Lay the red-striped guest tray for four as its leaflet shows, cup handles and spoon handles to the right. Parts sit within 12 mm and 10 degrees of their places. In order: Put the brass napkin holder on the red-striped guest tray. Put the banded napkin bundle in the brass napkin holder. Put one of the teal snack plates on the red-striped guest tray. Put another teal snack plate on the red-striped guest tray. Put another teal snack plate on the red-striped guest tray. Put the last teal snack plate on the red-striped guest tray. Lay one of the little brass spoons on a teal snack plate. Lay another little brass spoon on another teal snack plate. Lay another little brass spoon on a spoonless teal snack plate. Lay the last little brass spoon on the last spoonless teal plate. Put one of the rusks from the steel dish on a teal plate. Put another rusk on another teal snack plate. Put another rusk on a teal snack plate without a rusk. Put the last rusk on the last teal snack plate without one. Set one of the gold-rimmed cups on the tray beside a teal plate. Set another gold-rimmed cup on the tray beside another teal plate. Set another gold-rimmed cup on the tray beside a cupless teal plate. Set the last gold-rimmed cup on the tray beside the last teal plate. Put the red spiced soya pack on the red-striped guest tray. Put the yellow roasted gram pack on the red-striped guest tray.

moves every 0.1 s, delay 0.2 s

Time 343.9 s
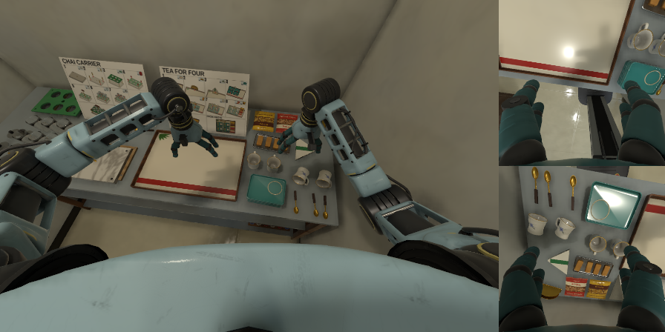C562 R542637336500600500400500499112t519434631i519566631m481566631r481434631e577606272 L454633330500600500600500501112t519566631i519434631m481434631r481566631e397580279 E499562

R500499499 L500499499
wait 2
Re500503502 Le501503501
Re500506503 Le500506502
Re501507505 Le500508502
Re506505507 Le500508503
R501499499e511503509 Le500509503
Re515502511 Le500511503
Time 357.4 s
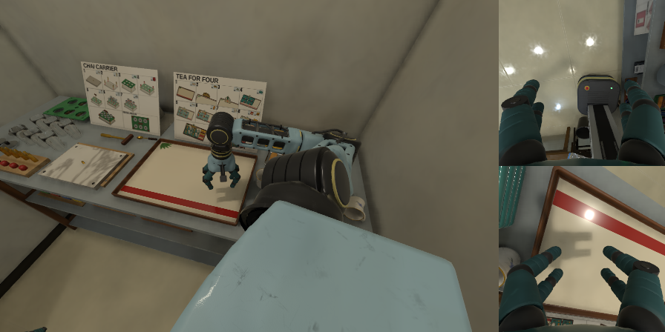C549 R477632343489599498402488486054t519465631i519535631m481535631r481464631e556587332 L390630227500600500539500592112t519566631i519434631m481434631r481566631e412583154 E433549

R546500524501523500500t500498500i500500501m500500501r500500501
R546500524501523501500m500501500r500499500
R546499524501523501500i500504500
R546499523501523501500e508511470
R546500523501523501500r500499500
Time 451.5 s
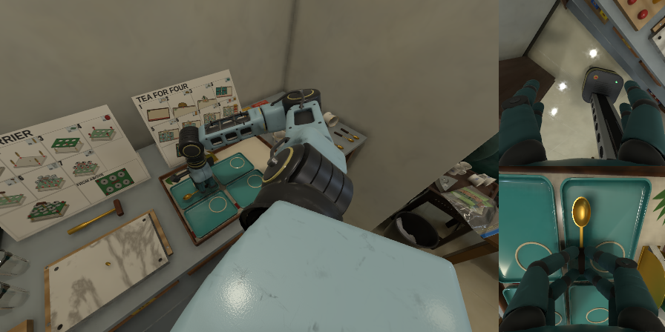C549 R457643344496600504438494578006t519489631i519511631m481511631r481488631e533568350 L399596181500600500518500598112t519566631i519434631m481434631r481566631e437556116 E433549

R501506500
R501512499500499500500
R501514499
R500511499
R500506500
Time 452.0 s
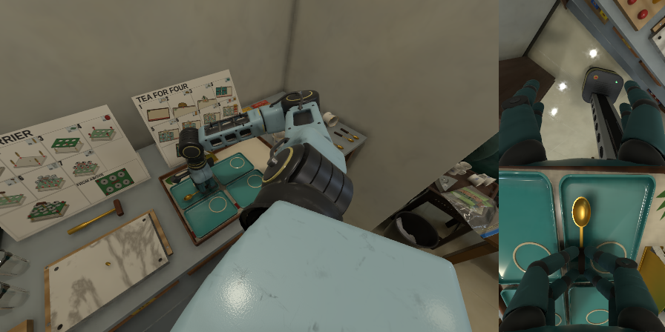C549 R457645345497600504437495578006t519489631i519511631m481511631r481488631e532570350 L399596181500600500518500598112t519566631i519434631m481434631r481566631e437556116 E433549

Rt500503499i500495499m500496499r500504499
Rt500501500i500498500m500499500r500501500
R501500499t500499500i500501500m500501500r500499500
Rt500497500i500503500m500503500r500497500
Rt500497500
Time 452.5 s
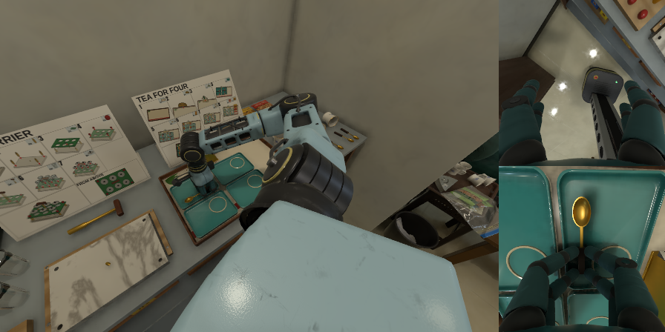C549 R457648345497600504437495577006t519489631i519511631m481511631r481488631e531571350 L399596181500600500518500598112t519566631i519434631m481434631r481566631e437556116 E433549

hold
Rr500497500
Rt500497500
hold
Rt500497501r500497501
Rt500497501r500497501
Rr500496501
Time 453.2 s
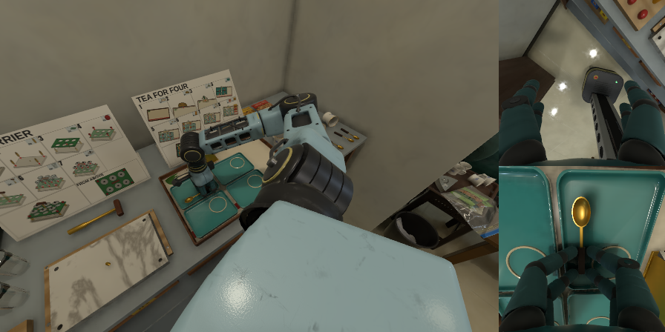C549 R457648344497600504437495578012t519486630i519514631m481513631r481486630e532571350 L399596181500600500518500598112t519566631i519434631m481434631r481566631e437556116 E433549

Rt500497501m500501500
hold
R502498499t500497501
R502487500500499500500m500502500
R504474501500496500500t500493501i500504500m500506500r500493501
R511466506500490501500t500495500m500505500r500496500
R520465510500483500500t500498500i500504500r500498500
R528468515500479500500r500501500
R532470518500477500500
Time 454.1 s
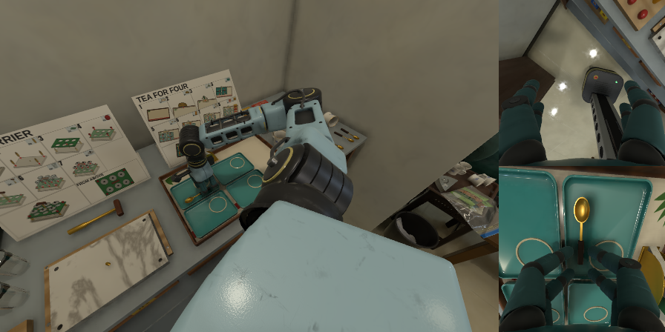C549 R458641345496600504433495574020t519480631i519517631m481517631r481480631e534566350 L399596181500600500518500598112t519566631i519434631m481434631r481566631e437556116 E433549

R535472520500477500500t500501500
R536473520500476500500
R536473520500476499500
R535472519500477499500
R534472519500477499500e523472478
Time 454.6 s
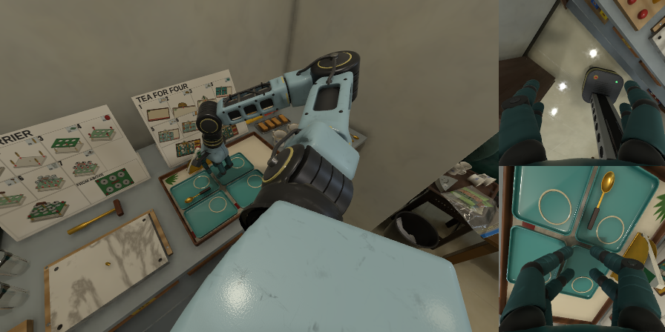C549 R471628353495600503412494548021t519481631i519519631m481519631r481481631e546546346 L399596181500600500518500598112t519566631i519434631m481434631r481566631e437556116 E433549

R532473518499478500500
R528477515499481500500
R522482511500486500500
R513489506500492499500
R506494503500496499500
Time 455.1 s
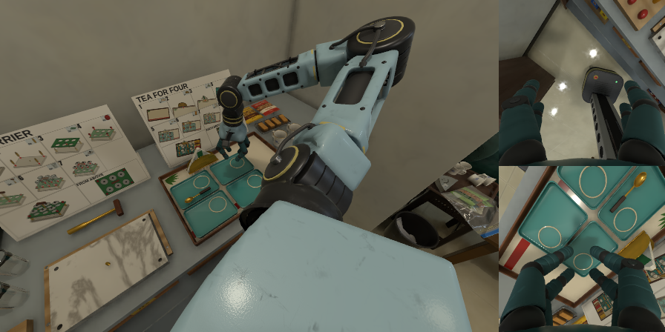C549 R486616361494600500401494515021t519481631i519519631m481519631r481481631e556532336 L399596181500600500518500598112t519566631i519434631m481434631r481566631e437556116 E433549

hold
hold
hold
R501500499 B500499500
B497495500
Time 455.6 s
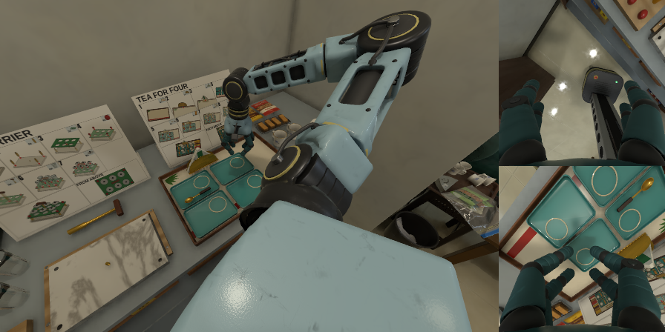C549 R489613363495600500400495507021t519481631i519519631m481519631r481481631e558531334 L399596181500600500518500598112t519566631i519434631m481434631r481566631e437556116 E433549

B491486500
B485475501
B479465501
B474457501
B470451501
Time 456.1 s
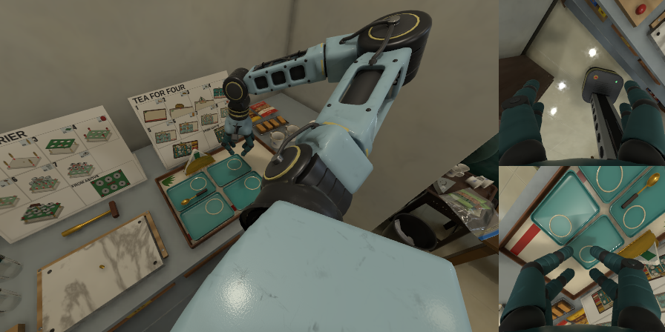C548 R490612363495600500400495507021t519481631i519519631m481519631r481481631e560531335 L400597181501600501518499598112t519566631i519434631m481434631r481566631e439556117 E433549

B468447502
B467445502
B467445501
B467447501
B470450501
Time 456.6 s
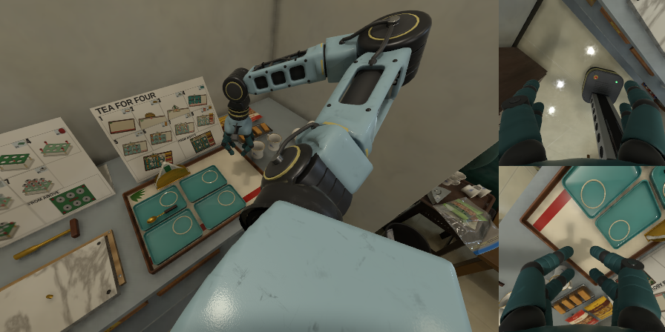C549 R489613363495600500400495507021t519481631i519519631m481519631r481481631e558531334 L399596181500600500518500598112t519566631i519434631m481434631r481566631e437556116 E433549

B474456501
B478464501
B483473501
B489482501
hold
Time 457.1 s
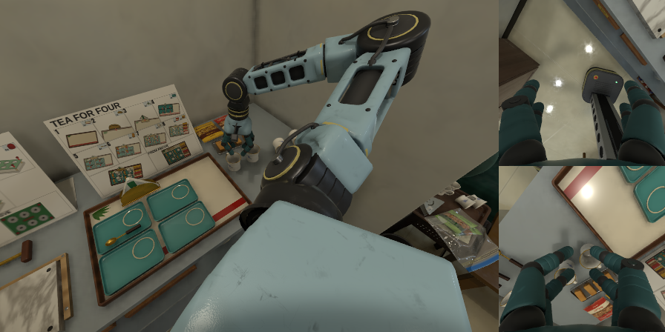C549 R488613362494600500400494507021t519481631i519519631m481519631r481481631e556531333 L398595181500600500518500598112t519566631i519434631m481434631r481566631e436556115 E433549

hold
hold
hold
hold
hold
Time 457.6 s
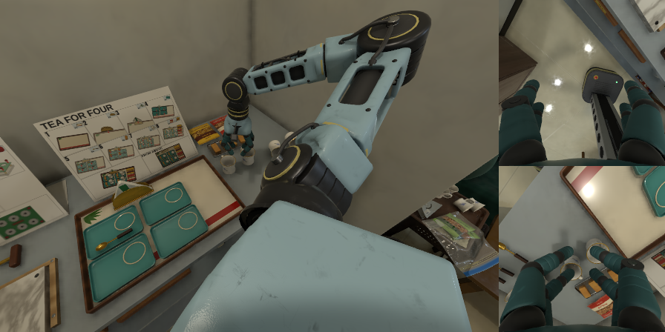C549 R489613363495600500400495507021t519481631i519519631m481519631r481481631e558531334 L399596181500600500518500598112t519566631i519434631m481434631r481566631e437556116 E433549

hold
hold
hold
R511505501500496500500
R522511504500491500500
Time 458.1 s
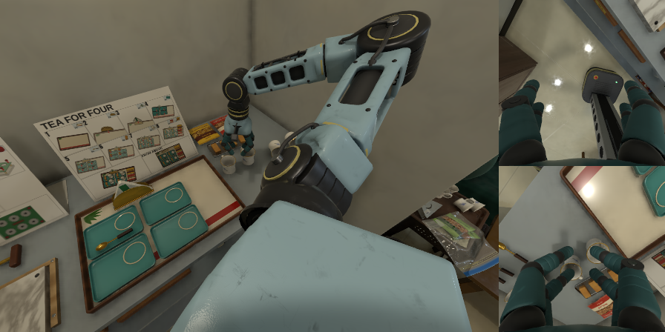C549 R489613363495600500400495507021t519481631i519519631m481519631r481481631e557531334 L399596181500600500518500598112t519566631i519434631m481434631r481566631e437556116 E433549

R535518507500486499500
R543522509500482499500
R548525510501479498500
R550526510501478498500
R551525510501478498500
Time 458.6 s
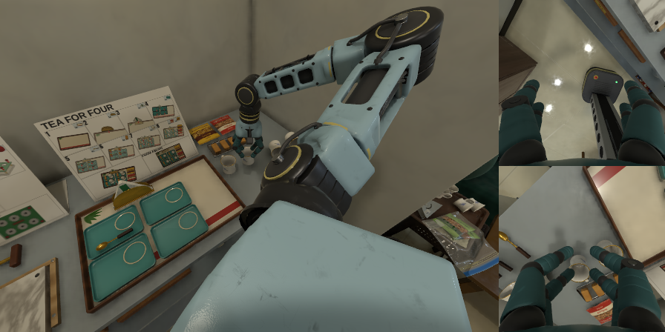C549 R499618365495600499400495492021t519481631i519519631m481519631r481481631e561529331 L399596181500600500518500598112t519566631i519434631m481434631r481566631e437556116 E433549

R552524511501479498500
R552524511501479498500
R552524511501479498500
R550525510501479498500
R546525509501480498500
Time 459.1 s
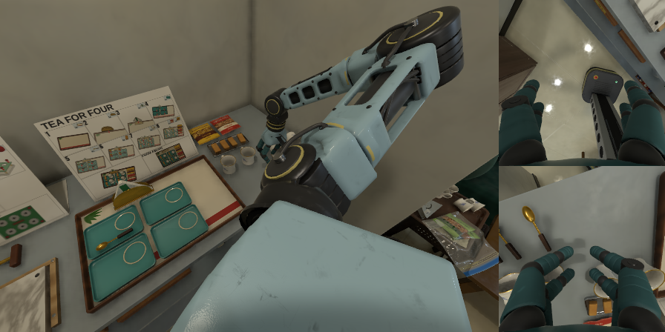C549 R521630370497600499408497460021t519481631i519519631m481519631r481481631e565529327 L399596181500600500518500598112t519566631i519434631m481434631r481566631e437556116 E433549

R535524507501483499500
R523522505501486499500
R512514502
R505507500501496499500
hold
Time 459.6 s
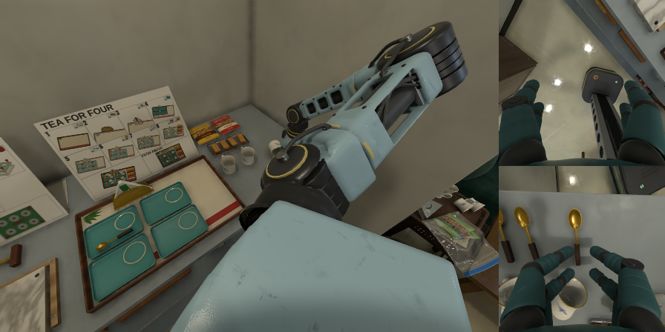C549 R539641374499600499423499436021t519481631i519519631m481519631r481481631e567534326 L399596181500600500518500598112t519566631i519434631m481434631r481566631e437556116 E433549

hold
R500499500
R499500501
R496506505500501500500
R493512508500502500500
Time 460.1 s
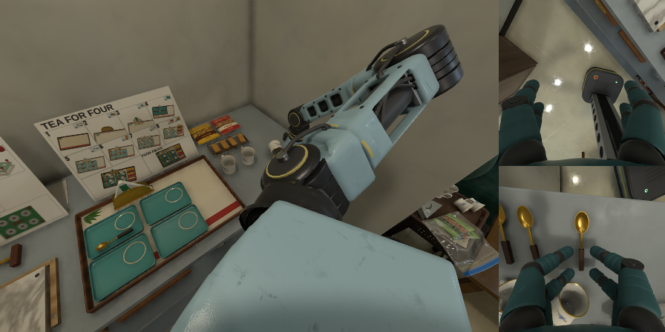C549 R541643375500600500426500433021t519481631i519519631m481519631r481481631e567534327 L399596181500600500518500598112t519566631i519434631m481434631r481566631e437556116 E433549

R493517508
R495519505
R498513502
R500506500
hold
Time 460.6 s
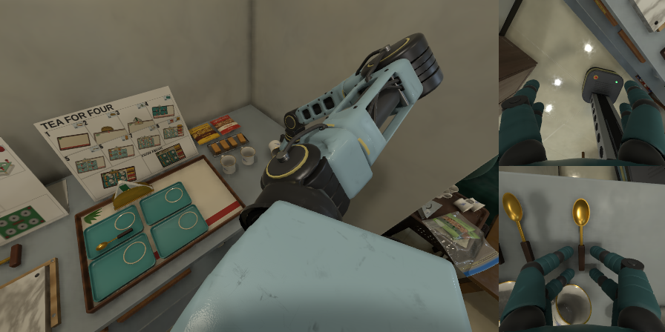C549 R538649377500600500425500434021t519481631i519519631m481519631r481481631e564538331 L399596181500600500518500598112t519566631i519434631m481434631r481566631e437556116 E433549

Rt500505500i500494500m500496500r500505500
hold
Rt500505500m500496500r500505500
Rt500505500i500494500m500496500r500505500
Rt500505500i500494500m500496500r500505500
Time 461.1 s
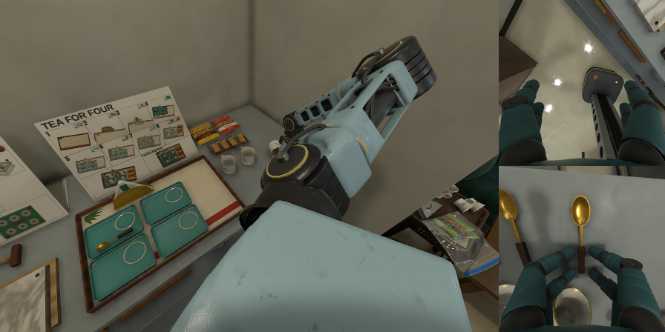C549 R538650378500600500425500434015t518484631i519516631m481516631r481484631e564539332 L399596181500600500518500598112t519566631i519434631m481434631r481566631e437556116 E433549

Rt500505500i500494500m500496500r500505500
Rt500501499i500499499m500496500r500505500
Rt500503499i500495498m500497499r500503499
Rt500505497i500491496m500494497r500506497
Rt500505498
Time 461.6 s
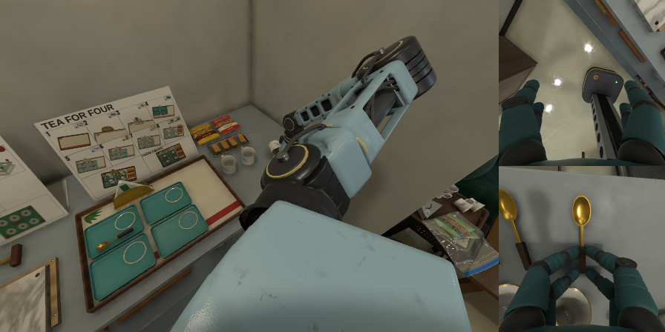C549 R538650378500600500424500434007t518489632i519512632m481513631r481489632e564539332 L399596181500600500518500598112t519566631i519434631m481434631r481566631e437556116 E433549

Ri500492497
hold
hold
R499490498501501500500
R495480495501503500500
R484474486500508500500
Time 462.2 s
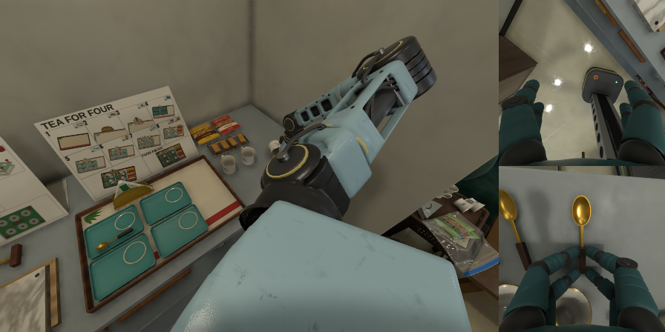C549 R538650378500600500424500434006t518490631i519512631m481512630r481490631e564539332 L399596181500600500518500598112t519566631i519434631m481434631r481566631e437556116 E433549

R472474476500513500500
R461479467500517500500
R454484462500518500500
R451490458499519501500
R450492457499520501500e493499506
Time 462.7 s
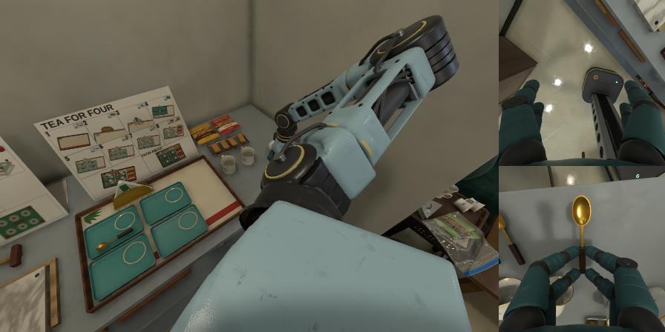C549 R527640369501600501415501448006t518490631i519512631m481512630r481490631e564532328 L399596181500600500518500598112t519566631i519434631m481434631r481566631e437556116 E433549

R450494457499520501500e493506510
R449495457499520501500
R449496457500519501500
R449497457500520501500
R449498457500520501500
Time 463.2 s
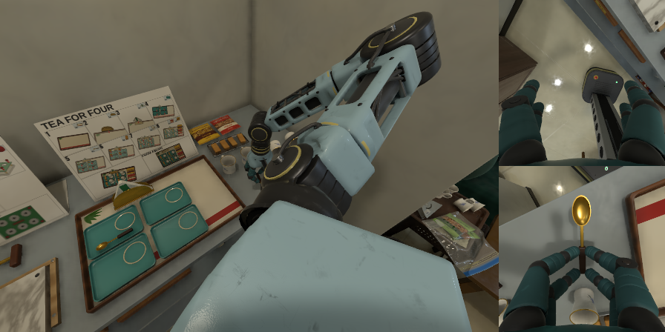C549 R505637350501600501403501476006t518490631i519512631m481512630r481490631e561531332 L399596181500600500518500598112t519566631i519434631m481434631r481566631e437556116 E433549

R449498457499520501500
R449498457499520501500
R450499458500520501500
R450499457500520500500
R450500457500520501500
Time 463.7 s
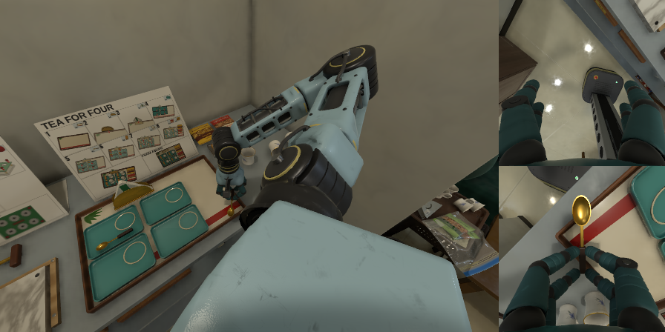C549 R482636331501600500400501506006t518490631i519512631m481512630r481490631e551545343 L399596181500600500518500598112t519566631i519434631m481434631r481566631e437556116 E433549

R449500457500519501500
R450500457500519501500e439553504
R449500457500520501500e435547497
R450501457500520501500
R450502457500520501500
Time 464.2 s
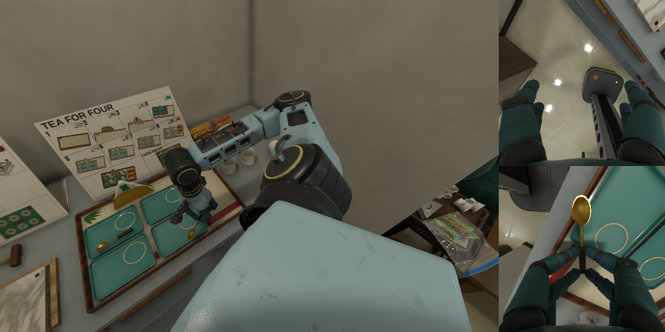C549 R460636312501600500407501536006t518490631i519512631m481512630r481490631e528570351 L399596181500600500518500598112t519566631i519434631m481434631r481566631e437556116 E433549

R450503457500519501500
R450504457500519501500
R451505458500519501500
R452507459500519501500
R455509461500518501500
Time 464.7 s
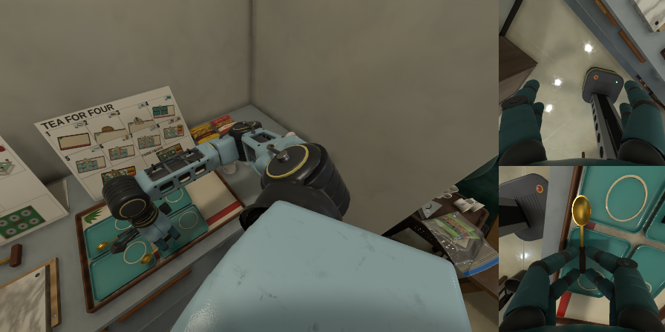C549 R437637293501600500422501562006t518490631i519512631m481512630r481490631e498586342 L399596181500600500518500598112t519566631i519434631m481434631r481566631e437556116 E433549

R463512468500516501500
R473514476500512502500
R485510487500507502500
hold
R500502500
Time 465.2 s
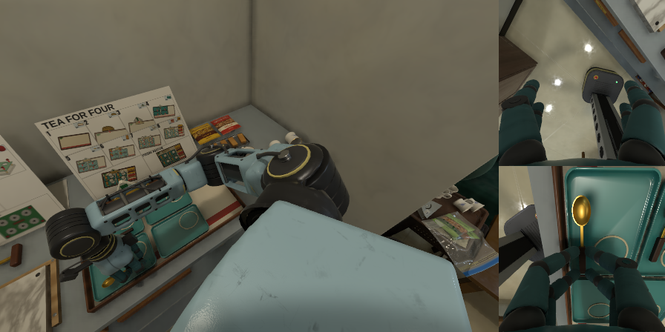C549 R420642279502600501439501579006t518490631i519512631m481512630r481490631e479593327 L399596181500600500518500598112t519566631i519434631m481434631r481566631e438555116 E433549

hold
hold
hold
hold
R501506502499501501500
R501511502
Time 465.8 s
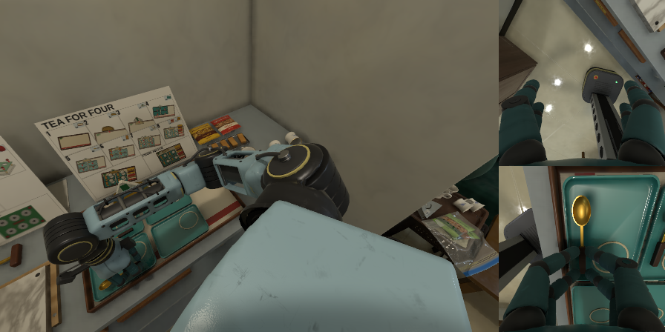C549 R419643278501600501440500580006t518490631i519512631m481512630r481490631e478594325 L399596181500600500518500598112t519566631i519434631m481434631r481566631e438555116 E433549

R501513502
R501511502
R501507501
Rt500503499i500495498m500495498r500505498
Rt500501500i500498500m500498500r500502500
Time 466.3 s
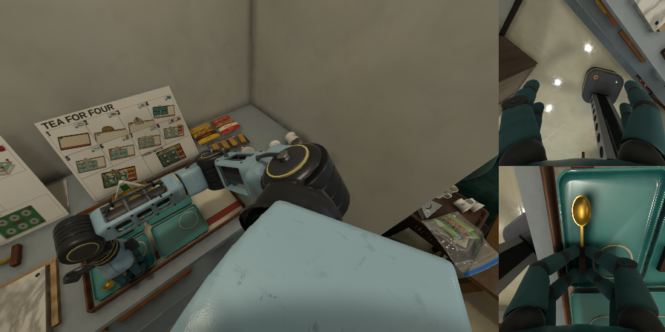C549 R419647278500600500441500581006t518490631i519512631m481512630r481490631e479595325 L399596181500600500518500598112t519566631i519434631m481434631r481566631e438555116 E433549

Rt500499500i500501500m500501500r500499500
Rt500497500i500503500m500503500r500497500
Rt500497500i500504500m500503500r500497500
Ri500503500
Rt500498500m500500499r500498500
Ri500502500m500501500r500498500
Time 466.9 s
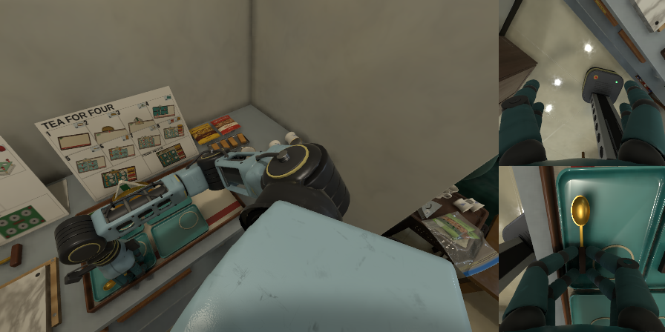C549 R419648278500600500441500581010t518487631i519513631m481515631r481488631e479595325 L399596181500600500518500598112t519566631i519434631m481434631r481566631e438555116 E433549

Rt500498500i500502500m500501500r500497500
Rm500499500
Rt500498500
Ri500502501
Rr500497501
Rt500498501
R502498501
R505488503500499500500e499493506
R510478507500497500500t500493501i500503500m500504501r500492501
R524477518500492500500t500495500r500494500
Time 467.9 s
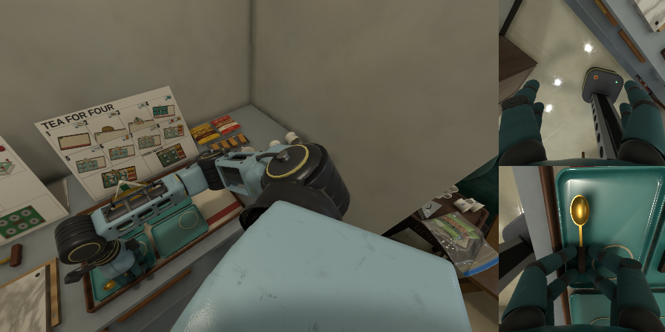C549 R419647279500600500441500580015t519486631i519517631m481514630r481486631e480595325 L399596181500600500518500598112t519566631i519434631m481434631r481566631e438555116 E433549

R539483530500487500500t500497500m500505501r500497500
R550491539500483500500
R554495542500481499500
R555497543500481499500
R555497542500481499500
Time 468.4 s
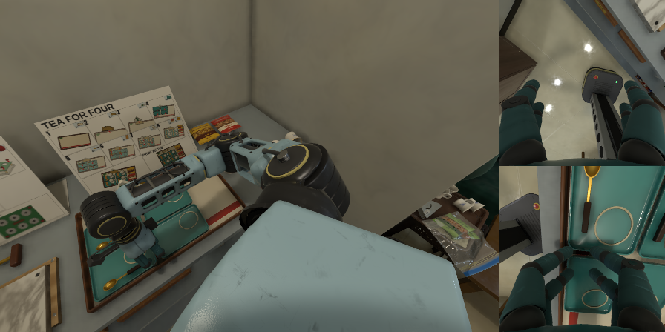C549 R433640289499600500428499569023t519480631i519519631m481518631r481480631e490591336 L399596181500600500518499598112t519566631i519434631m481434631r481566631e438555116 E433549

R555498542500481499500
R555498542500481499500
R555499543500482499500
R555499543500482499500
R555499542501481499500
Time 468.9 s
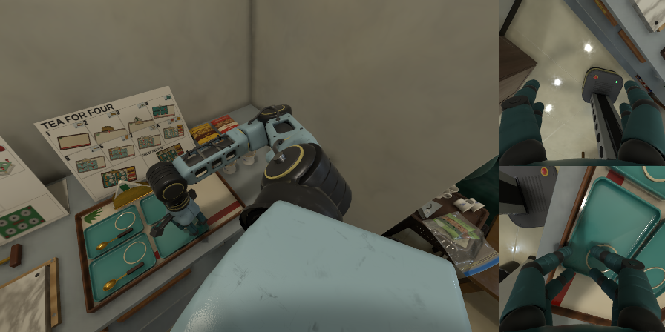C549 R456639308499600499411499546023t519481631i519519631m481519631r481481631e518579349 L399596181500600500518500598112t519566631i519434631m481434631r481566631e437555116 E433549

R555498542501481499500
R555499541500481499500
R555499542500482499500e544445476
R554499542500482499500e537449473
R554499542500482500500e532455470
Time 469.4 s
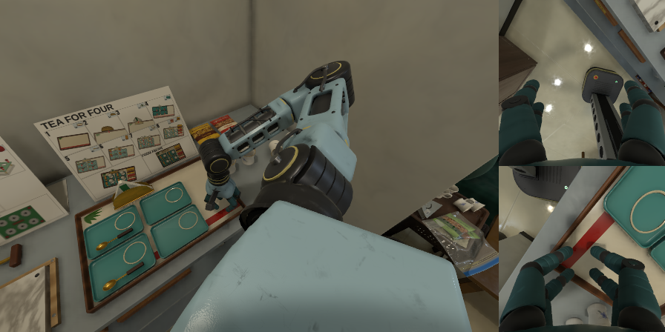C549 R480639327500600500402500518023t519481631i519519631m481519631r481481631e544553348 L399596181500600500518500598112t519566631i519434631m481434631r481566631e437556116 E433549

R554500541500481500500
R554500541501481500500
R555500541501481499500
R555500542501481499500
R555500542500481499500
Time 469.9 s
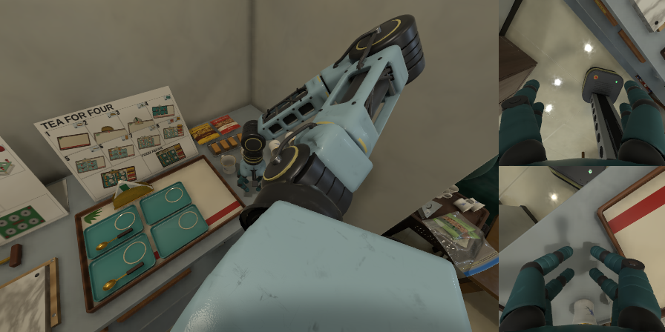C549 R504639345499600499401499490023t519481631i519519631m481519631r481481631e558533335 L399596181500600500518500598112t519566631i519434631m481434631r481566631e437556116 E433549

R554500542500481500500
R554501541501481500500
R554502541501481499500
R555502541501481499500
R554502541501481499500
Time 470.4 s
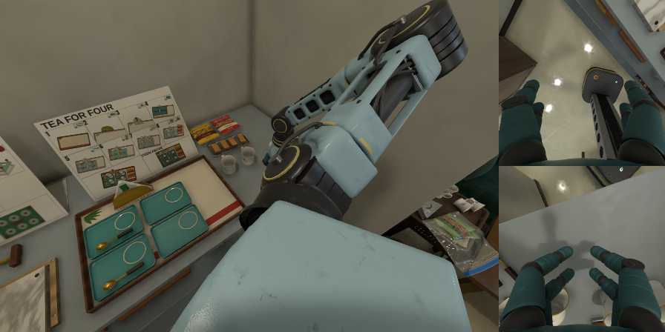C549 R528639364499600499407499462023t519481631i519519631m481519631r481481631e563527328 L399596181500600500518500598112t519566631i519434631m481434631r481566631e437556116 E433549

R553504540501482499500
R550505538501482499500
R542507532500485499500
R532508524500488499500
R519506514501492499500
